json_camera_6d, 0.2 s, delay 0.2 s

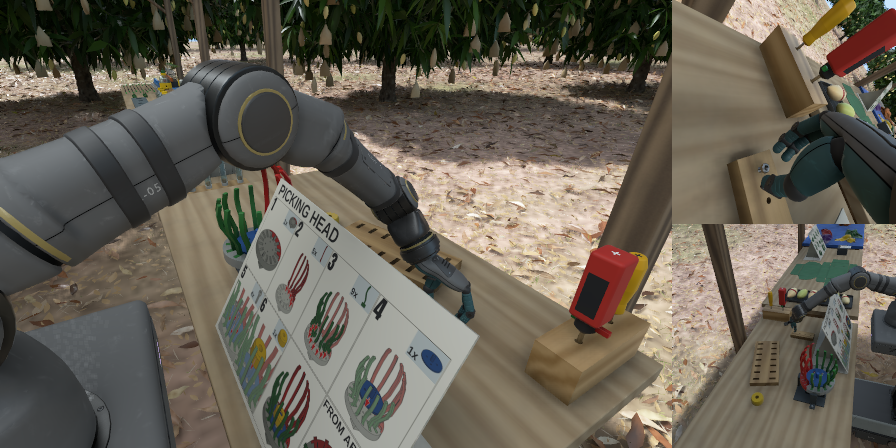R 184 155 620, -4 92 39, 87 22 -44, 26, tips 12 20 104, 20 59 105, 5 59 105. Base. Camera 479, 0 -89 -46
{"arm": {"position": [0.184, 0.155, 0.620], "rotation": [0.490, -0.326, 0.808, 0.871, 0.222, -0.438], "gripper": 0.026, "thumb": [0.012, 0.020, 0.104], "index": [0.020, 0.059, 0.105], "middle": [0.005, 0.059, 0.105]}, "base": [0.000, 0.000, 0.000]}

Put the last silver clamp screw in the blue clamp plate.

{"arm": {"position": [0.183, 0.160, 0.623], "rotation": [0.490, -0.327, 0.808, 0.871, 0.222, -0.438], "gripper": 0.026, "thumb": [0.012, 0.021, 0.104], "index": [0.020, 0.059, 0.105], "middle": [0.005, 0.059, 0.105]}, "base": [0.000, 0.000, 0.000]}
